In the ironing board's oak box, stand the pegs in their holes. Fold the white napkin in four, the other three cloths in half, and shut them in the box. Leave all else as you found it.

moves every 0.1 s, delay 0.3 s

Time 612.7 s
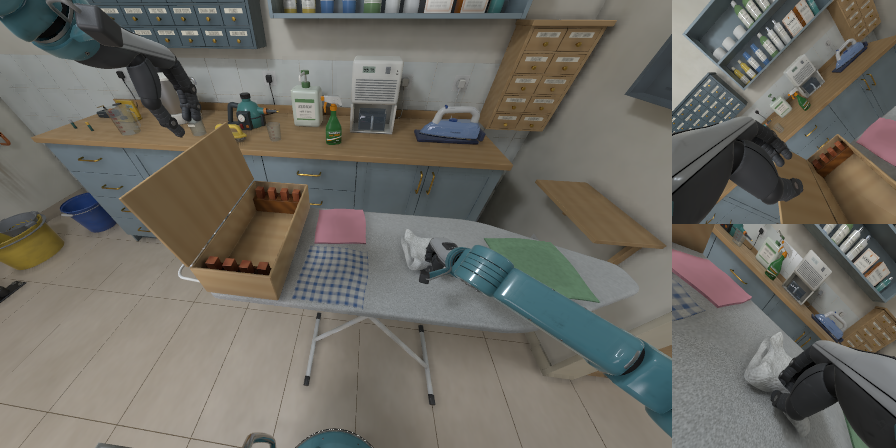C542 R563620341502598518512482598002t517541621i520556624m504560623e611582256 L436528345502598521491521403030t515476624i521431626m504431626e381526280 E506543

Rt501514494m501495498
R500502500500500500500i499487495m501494498
Rt501515494
hold
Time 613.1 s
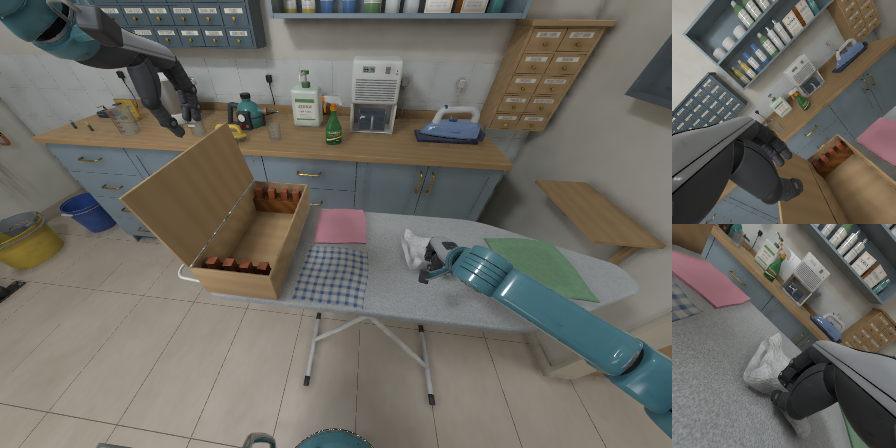C542 R563620342503598519512481597001t517541622i520556624m504558624e610582256 L436528345502598521491521403030t515476624i521431626m504431626e381526280 E506543

Ri500487495
R500502499t501516494m500494498
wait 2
R500502500t501516493i499486494m500493497
hold
R500501500i498485494
R500499499501500500500t500517493
R500496500502500500500
R500492500503500499500
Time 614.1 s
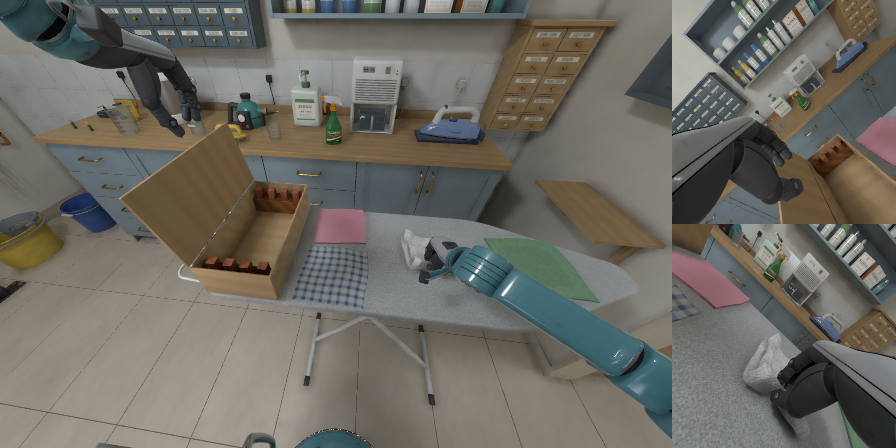C542 R563620342502598520512480597000t517541622i522556625m504557625e611582256 L436528345502598521491521403030t515476624i521431626m504431626e381526280 E506543

R500488500504500499500
R500486501504500499500
R500484502505500500500e504494501
R500481503505500500500
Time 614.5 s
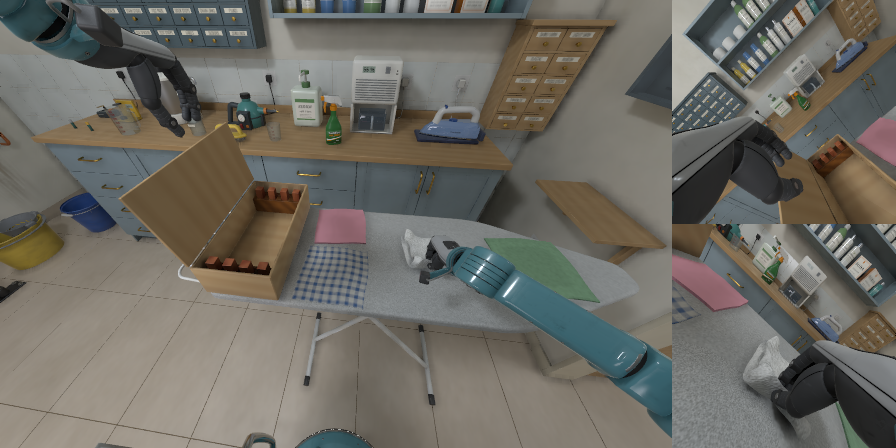C542 R563617342503597523512477597000t516541622i520556625m504557624e611581255 L436528345502598521491521403030t515476624i521431626m504431626e380526280 E506543

R500477504506500499500
R500475506507500499500
R500472507507500499500
R499471507506500499500
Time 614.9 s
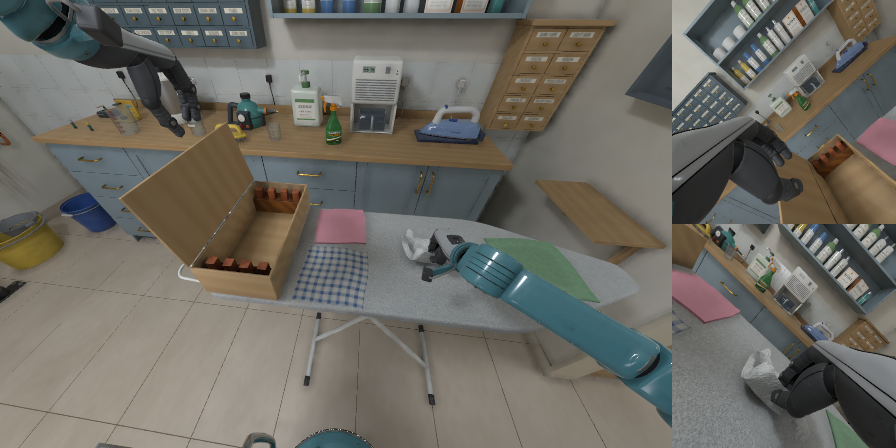C542 R563611343503596529512471595000t516541623i520556625m504557624e612580256 L436528345502598521491521403030t515476624i521431626m504431626e380526280 E506543

R498471507505500499500
R497470507504500500500
R495469507
R494469507501500500500e497488516
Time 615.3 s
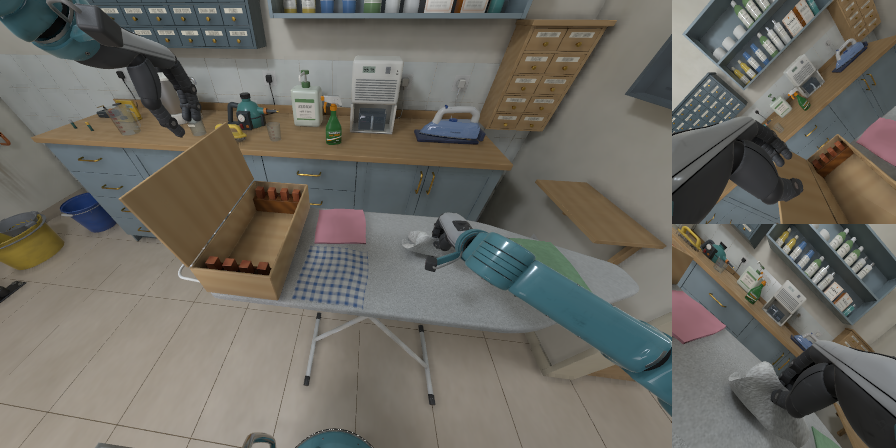C542 R563598346505592539511461591000t516541622i520556625m504557624e612577258 L436528345502598521491521403030t515476624i521431626m504431626e380526280 E506543

R494469507
R494470506501500499500
R492470505
R491470504
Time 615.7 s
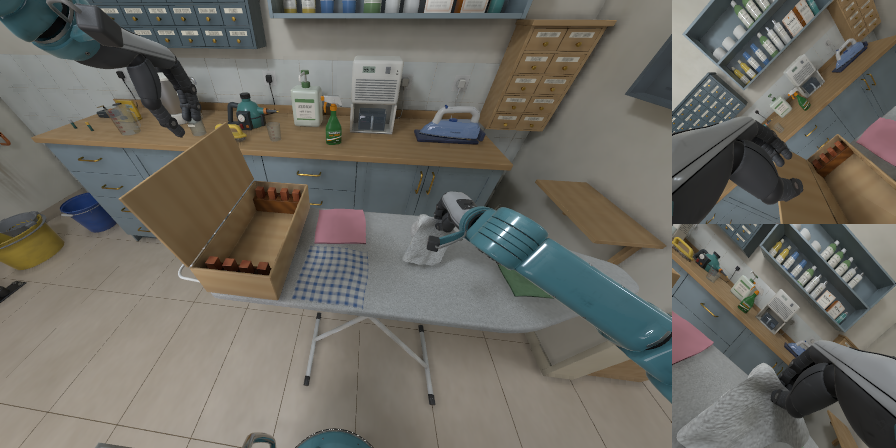C542 R561585349505591542511458590000t516541622i520556625m504557624e611573265 L436528345502598521491521403030t515476624i521431626m504431626e380526280 E506543

R490471504
R490473503
R491477503
R494483502
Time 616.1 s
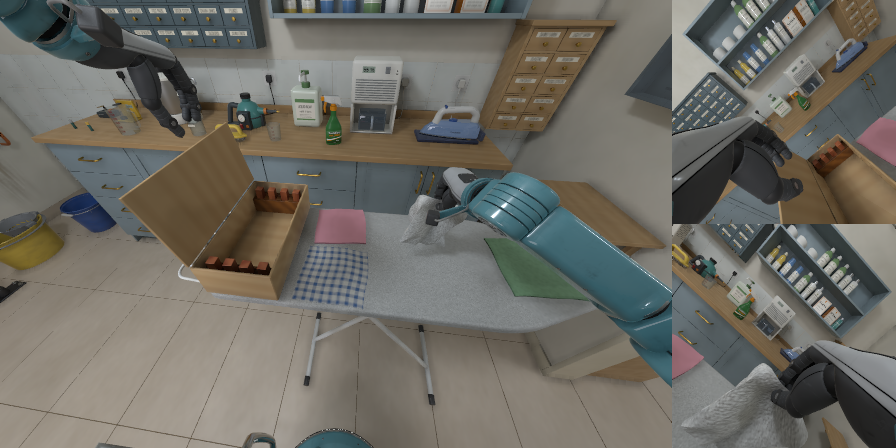C542 R557572351506591542511457590000t516541622i520556625m504557624e607569272 L436528345502598521491521403030t515476624i521431626m504431626e380526280 E506543

R497491501
R498497500
hold
R500500500
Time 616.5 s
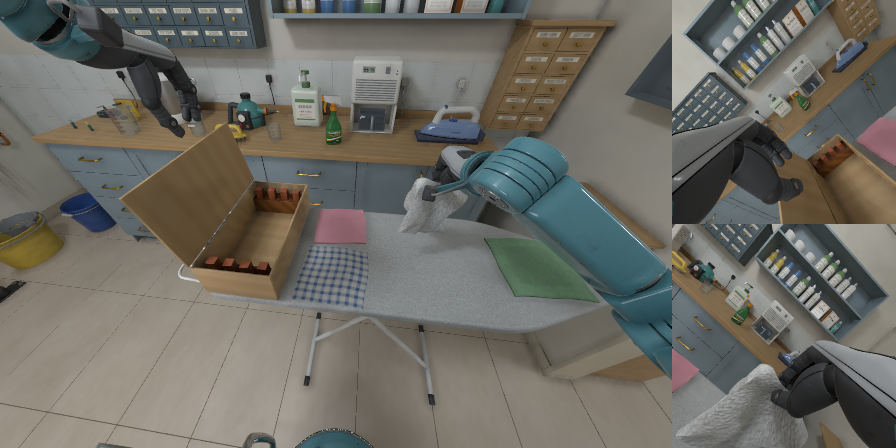C542 R554564352506590542511457590000t516541622i520556625m504557624e604566276 L436528345502598521491521403030t515476624i521431626m504431626e381526280 E506543

hold
hold
hold
hold
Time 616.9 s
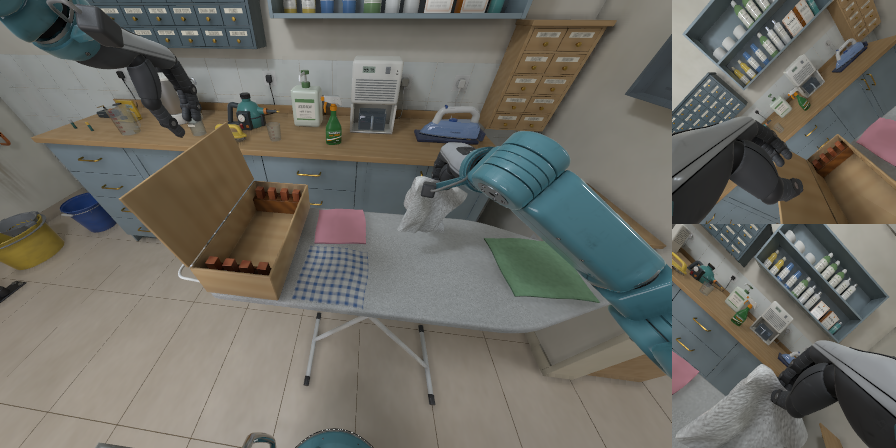C542 R554563352506591542511457590000t516541622i520556625m504557624e604565277 L436528345502598521491521403030t515476624i521431626m504431626e381526280 E506543

hold
hold
hold
hold
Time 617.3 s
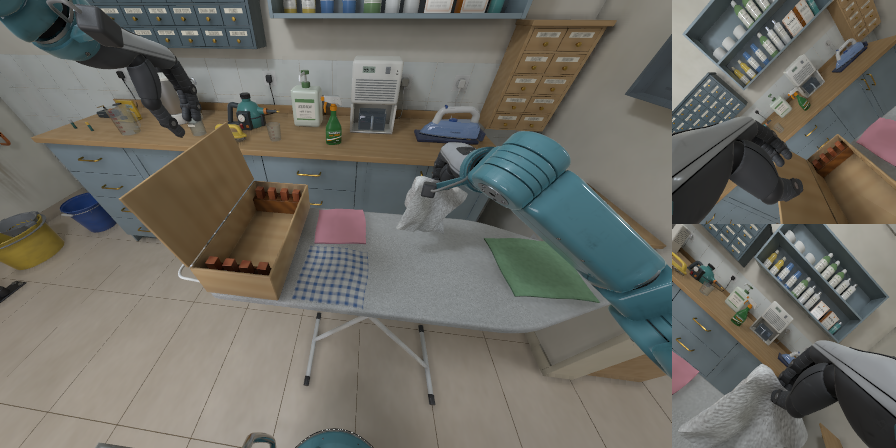C542 R554563352506590542511457590000t516541622i520556625m504557624e604565277 L436528345502598521491521403030t515476624i521431626m504431626e380526280 E506543

hold
hold
hold
B504505504
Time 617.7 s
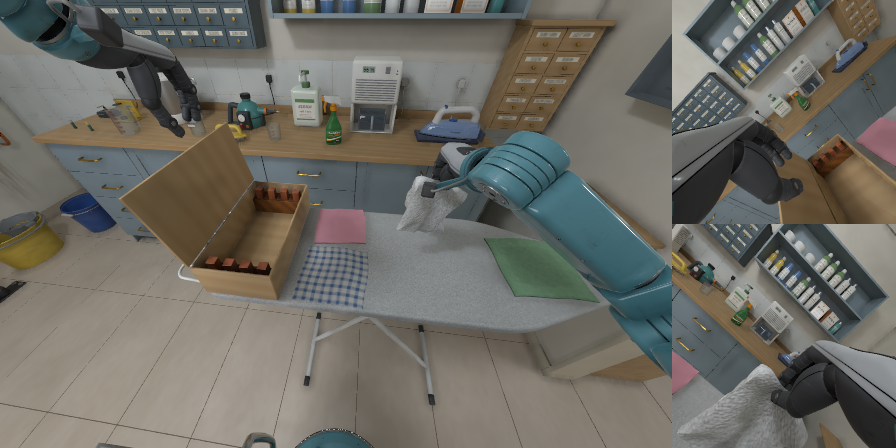C542 R554563352506591542511457590000t516541622i520556625m504557624e604565277 L436528345502598521491521403030t515476624i521431626m504431626e380526280 E506543

B512516513
B521529524
B527538532
B531543536
B531544537
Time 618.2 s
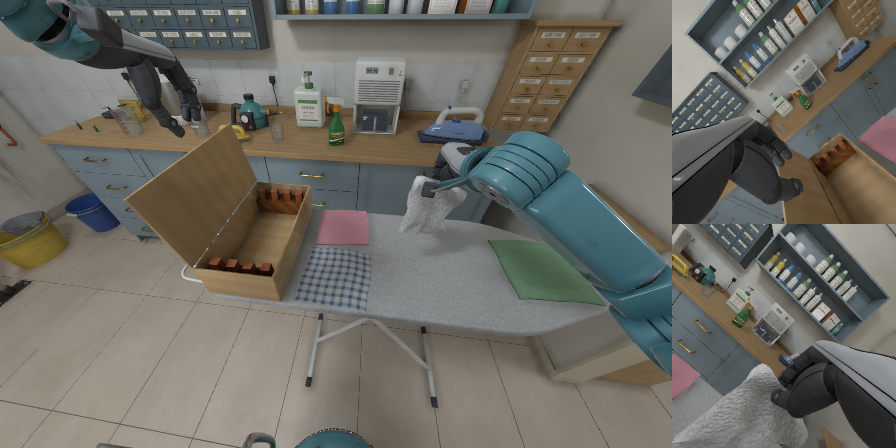C542 R553563352505590542511457590000t516541622i520556625m504557624e600566280 L436528345502598521491521403030t515476624i521431626m504431626e377526281 E506543

B528541534
B523532527
B515520517
B506508507
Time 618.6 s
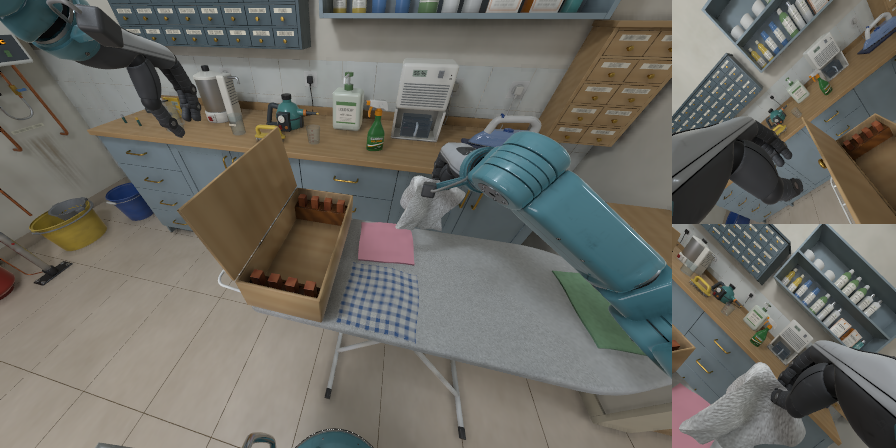C543 R554563352506591542511458590000t516541622i520556625m504557624e601565279 L436528345502598521491521403030t515476624i521431626m504431626e378526280 E506543

hold
hold
hold
hold
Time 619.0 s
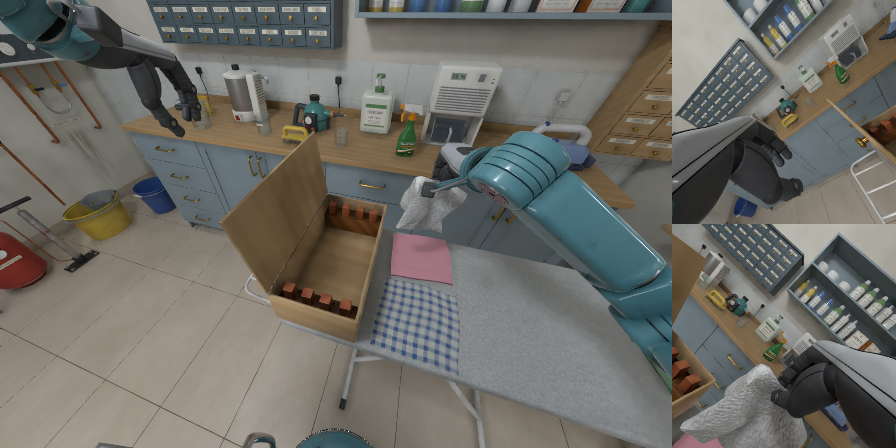C543 R554563352506591542511458590000t516541623i520556625m504557624e604565276 L436528345503598521491521403030t515476624i521431626m504431626e381526279 E506543

hold
hold
hold
hold
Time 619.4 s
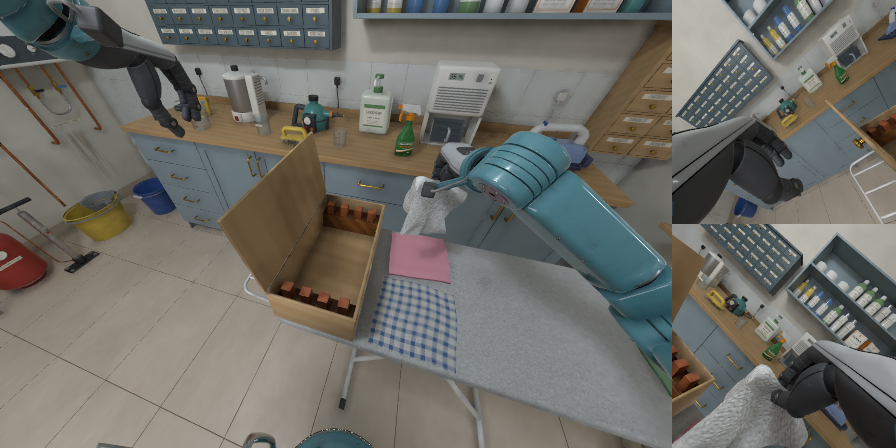C542 R554563352506591542511457590000t516541623i520556625m504557624e604565277 L436528345502598521491521403030t515476624i521431626m504431626e381526280 E506543

hold
hold
hold
hold
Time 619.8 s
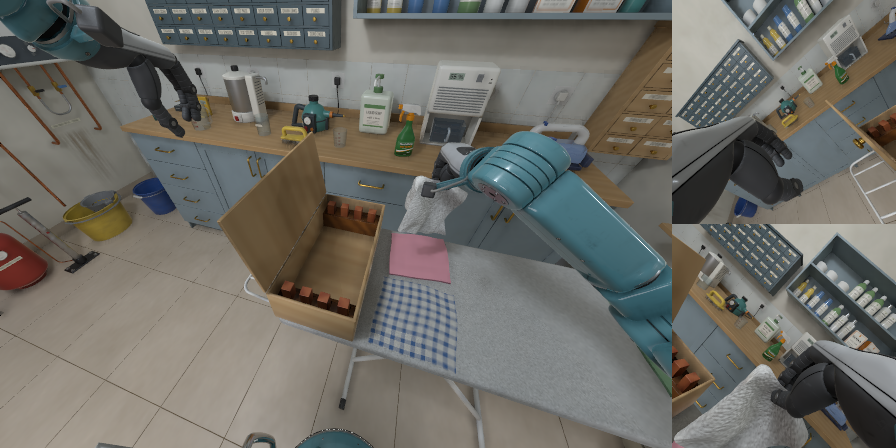C542 R554563352506590542511457590000t516541623i520556625m504557624e604565277 L436528345502598521491521403030t515476624i521431626m504431626e381526280 E506543

hold
hold
hold
hold
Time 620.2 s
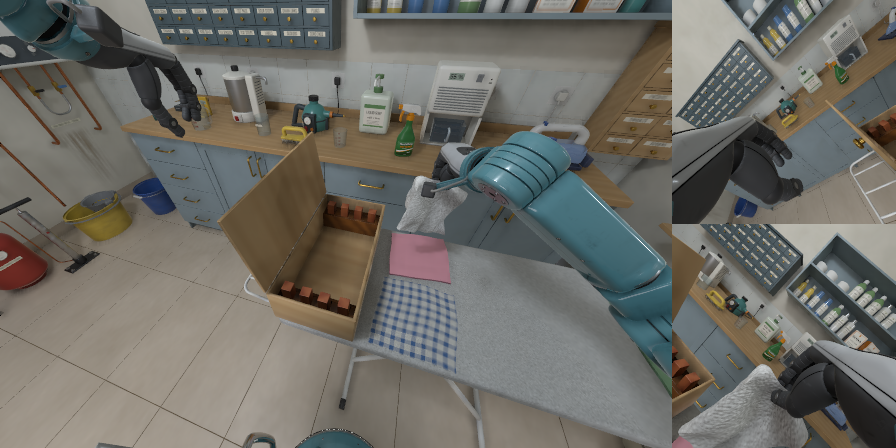C542 R554563352506590542511457590000t516541623i520556625m504557624e604565277 L436528345502598521491521403030t515476624i521431626m504431626e380526280 E506543

hold
hold
hold
hold
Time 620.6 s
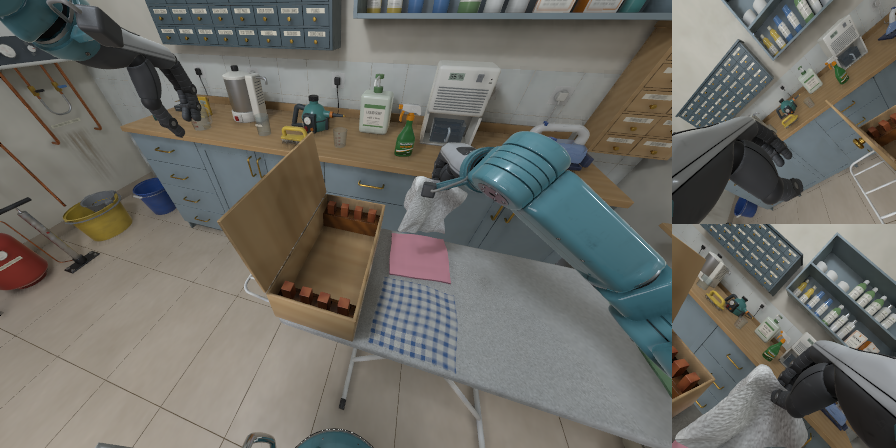C542 R554563352506590542511457590000t516541623i520556625m504557624e604565277 L436528345502598521491521403030t515476624i521431626m504431626e380526280 E506543

hold
hold
hold
hold
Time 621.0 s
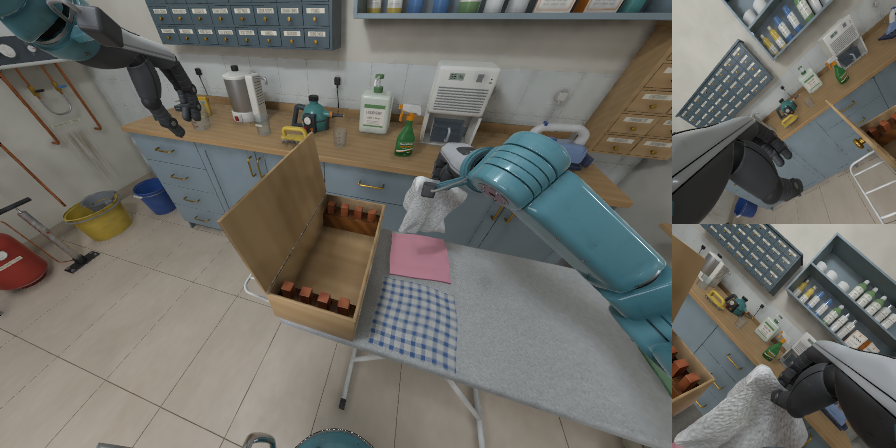C542 R554563352506590542511457590000t516541623i520556625m504557624e604565277 L436528345502598521491521403030t515476624i521431626m504431626e380526280 E506543

hold
hold
R499500500
R494499500500501500500
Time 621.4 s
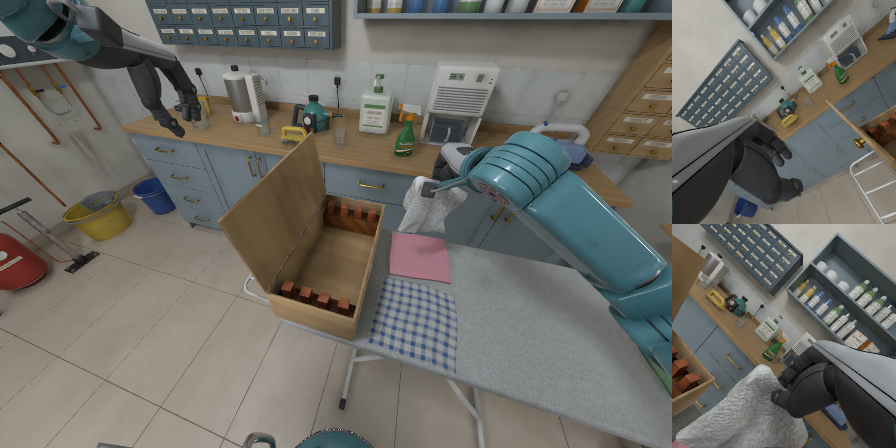C542 R554563352506590542511457590000t516541623i520556625m504557624e604565277 L436528345502598521491521403030t515476624i521431626m504431626e380526280 E506543

R487497500
R476495500500503500500
R467494501500504500500
R460494501500504500500
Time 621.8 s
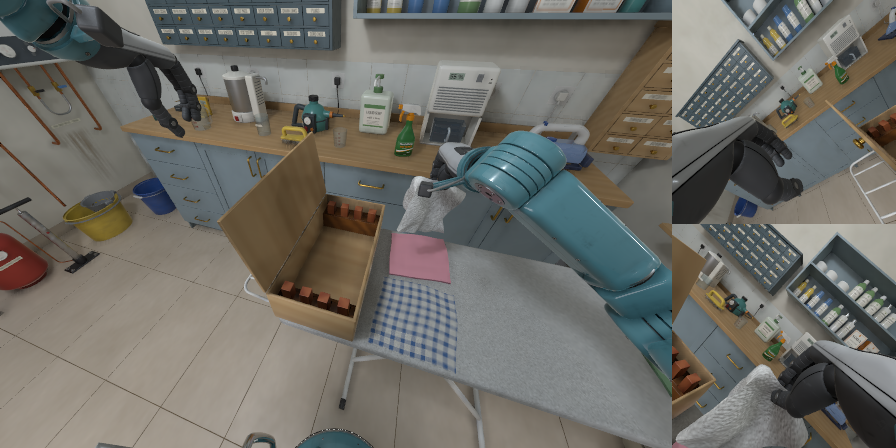C542 R552563352506591542512458590000t516541623i520556625m504557624e603565277 L436528345502598521491521403030t515476624i521431626m504431626e380526280 E506543

R458494501500505500500
R458496501500505500500e460491520
R458498502500504500500e461491517
R458500502500504501500e460493513
